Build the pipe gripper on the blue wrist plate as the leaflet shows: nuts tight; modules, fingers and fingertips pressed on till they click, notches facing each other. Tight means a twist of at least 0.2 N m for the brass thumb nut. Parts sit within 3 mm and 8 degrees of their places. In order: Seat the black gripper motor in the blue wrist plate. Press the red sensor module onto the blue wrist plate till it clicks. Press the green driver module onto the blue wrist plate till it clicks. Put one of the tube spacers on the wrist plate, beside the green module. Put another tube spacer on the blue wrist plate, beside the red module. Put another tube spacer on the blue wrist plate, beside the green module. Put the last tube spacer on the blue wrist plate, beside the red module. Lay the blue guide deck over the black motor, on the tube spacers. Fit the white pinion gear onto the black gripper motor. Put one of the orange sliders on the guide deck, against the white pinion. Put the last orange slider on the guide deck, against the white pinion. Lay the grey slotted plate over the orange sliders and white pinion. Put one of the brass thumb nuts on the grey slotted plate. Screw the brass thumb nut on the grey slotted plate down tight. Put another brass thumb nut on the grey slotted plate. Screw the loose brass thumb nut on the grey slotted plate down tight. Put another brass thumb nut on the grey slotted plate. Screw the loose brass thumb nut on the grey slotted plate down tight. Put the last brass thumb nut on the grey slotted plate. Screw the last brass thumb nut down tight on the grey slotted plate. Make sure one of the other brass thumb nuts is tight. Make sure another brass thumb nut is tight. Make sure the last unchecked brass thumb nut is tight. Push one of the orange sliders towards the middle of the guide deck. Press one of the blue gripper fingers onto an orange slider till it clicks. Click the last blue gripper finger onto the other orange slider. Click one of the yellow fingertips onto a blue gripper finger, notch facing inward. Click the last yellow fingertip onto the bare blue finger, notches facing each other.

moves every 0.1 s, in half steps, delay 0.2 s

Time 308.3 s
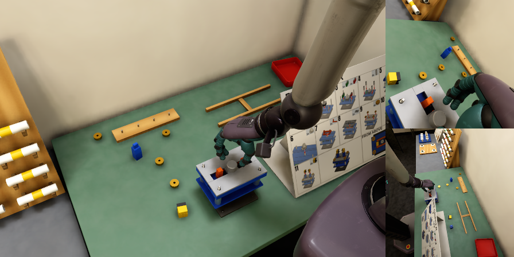C547 R527662378499600499415499552035t515522625i524573626m506570624r490540566l478539560e569525373

Rt500481497i494517496m501493471
Rt500491498m501498486
Rm501499494
Rm500500495
hold
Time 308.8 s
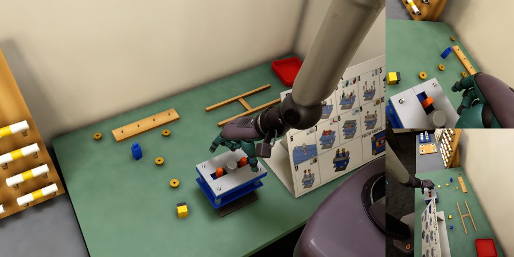C547 R527662378499600499415499552070t515489623i516605624m506544579r490540566l479539560e569525373

hold
R482496512500504500500t500505501i500490502
R457492522500506500500t500511501i500481502
R424488538500512500500t500515501
R400484547500514500500t500513500i500487500
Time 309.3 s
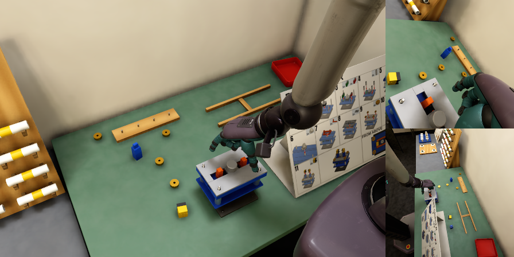C547 R526662379499600499415499553069t515489623i515603624m506544574r490540566l478539560e569525373

R385486556500518500500t500512500i500488500
R380492558500520500500t500513500i500488500
R385522556500520500500t500512500i500495500
R394554551503520499500t500505500i500499500
R403580546503518499500t501507499i501489498m500500499r500500499l500500499
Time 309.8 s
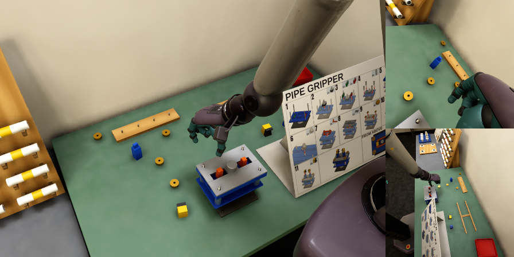C547 R508661388499600499420500561035t515511624i515577625m506544574r490540566l479539560e557525368

R408594544503520499500t500502500i500497500m501500500r500501500l501500500
R412598544503520499500t500502500i500498500m500500501r500501500
R418598542503518499500t501516497i501487497m500500498r500500498l500500499
R432590533502516501500t499500500i500501500m499500500r500499500l500500501
R452574524502512501500t499497501i499505501l500500501
